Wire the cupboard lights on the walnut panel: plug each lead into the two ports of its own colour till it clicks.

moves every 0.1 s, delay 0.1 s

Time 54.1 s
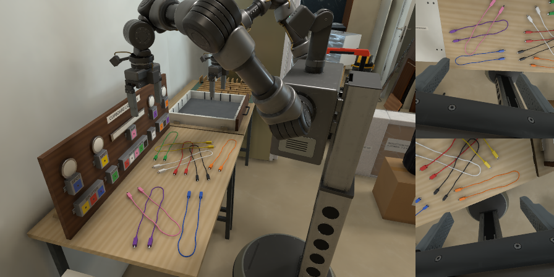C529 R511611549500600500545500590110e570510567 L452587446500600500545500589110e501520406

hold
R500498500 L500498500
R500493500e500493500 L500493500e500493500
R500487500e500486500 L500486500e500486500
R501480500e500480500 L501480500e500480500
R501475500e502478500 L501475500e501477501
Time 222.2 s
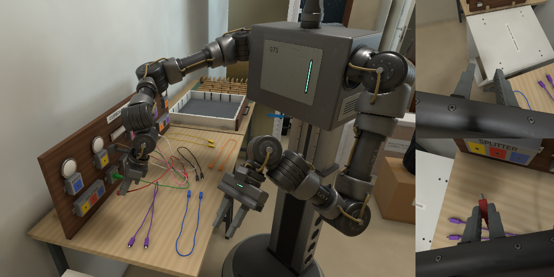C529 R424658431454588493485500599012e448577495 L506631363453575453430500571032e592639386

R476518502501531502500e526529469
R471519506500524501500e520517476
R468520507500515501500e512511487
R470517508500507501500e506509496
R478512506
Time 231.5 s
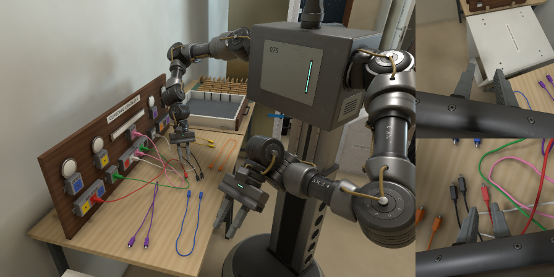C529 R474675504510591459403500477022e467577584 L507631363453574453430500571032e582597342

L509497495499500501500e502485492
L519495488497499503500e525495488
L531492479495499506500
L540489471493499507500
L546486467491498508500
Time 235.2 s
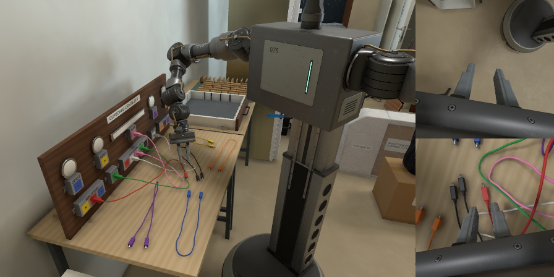C529 R474675504510591459403500477022e467577584 L604623337478597514554500584032e676552348

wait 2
L499500500 B500500498
R500500499 L498500500 B500500497
R500500498 L497499500 B500500495
R499500497500499500500 L496499500500501499500 B500500493
R499500496 L495500500 B500500491
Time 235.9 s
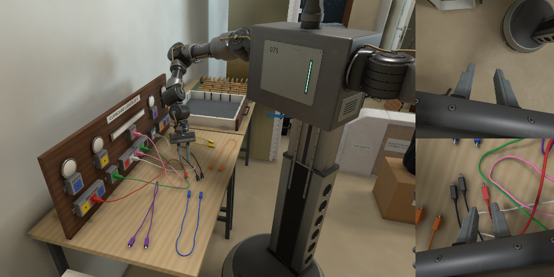C529 R474675504510591459403500478022e467577585 L603623337478597514555500584032e675552347

R499500495500499500500 L495500499500501500500 B500500490
R499500493500498500500 L496500499 B500500489
R499500492 L497500500500501500500 B500500487
R499500491500498500500 L497500500 B500500485
R498500490500497500500 L496500500500501500500 B500500484
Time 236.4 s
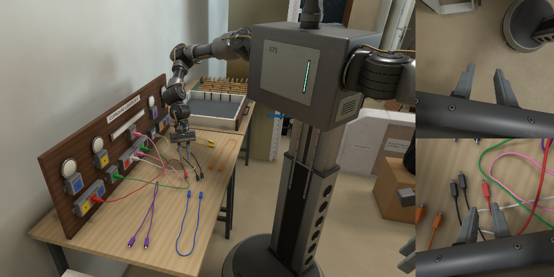C529 R474675506509591459402500479022e470579588 L595623336479597516559500580032e667552342

R498500488500497500500 L496500500 B500500483
R497500487500497500500 L496500500 B500500482
R497500486500497500500e491504487 L497500500500501500500 B500500480
R497500485500496500500 L497500500 B500500479
R497500484500496500500 L497500500 B500500478
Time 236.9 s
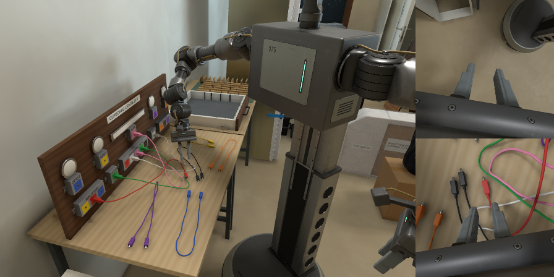C529 R474675507509591459402500480022e474582591 L583623336481597517566500575032e655552336

R498500483500496500500 B500500478
R497499482500496500500 L498499500 B500500477
R497500482500495500500 L498499501500501500500 B500500476
R497500482500495500500 L498500501 B500500476
R496500480500495500500 B500500476
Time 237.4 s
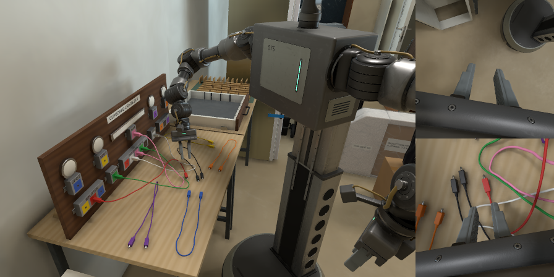C529 R475675508508591459402500481022e479586593 L569623338482597519573500569032e641552330

R496500480500495500500 L499500500 B500500476
R496500480500495500500 B500500475
R496500480500495500500 B500500475
R497500480500495500500 B500500476
R496499480500495501500 B500500477
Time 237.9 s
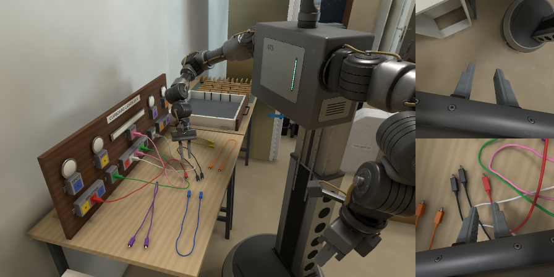C529 R475675509508591459402501481022e483590594 L556623340484597521579500561032e626552325

R497499480500495500500 L501500500 B500500477
R496500480500495500500 B500500478
R496500481500495500500 L502500499 B500500479
R497500482500496500500 L502500499 B500500479
R497500483500496500500 L502500500500499500500 B500500480
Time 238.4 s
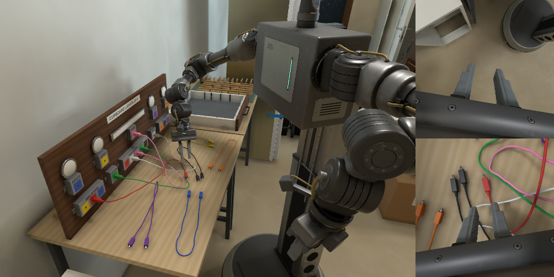C529 R474675508508591458402500481022e486593593 L544623343486597522584500555032e613552323

R497500483500496500500 L502500500 B500500482
R497500483500496500500 L503500499 B500500483
R498500484500496500500 L504500499 B500500484
R497500486501496500500 L504500499500499500500 B500500486
R497499487500497500500 L503500499 B500500488
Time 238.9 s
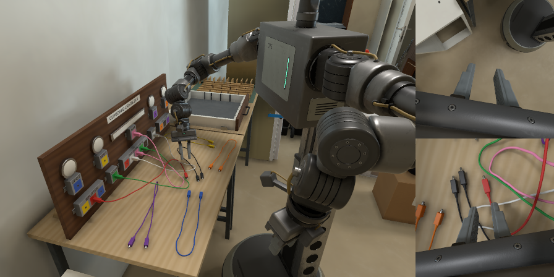C529 R474675508509591459402500481022e489595592 L536623346488597523587500549032e604552322

R498499488500497500500 L503500499500499500500 B500500489
R499500490500497500500 L503500499 B500500490
R499500490 L504499499 B500500492
R498500492500498500500 L504499498500499500500 B500500494
R498500493 L505500498 B500500496
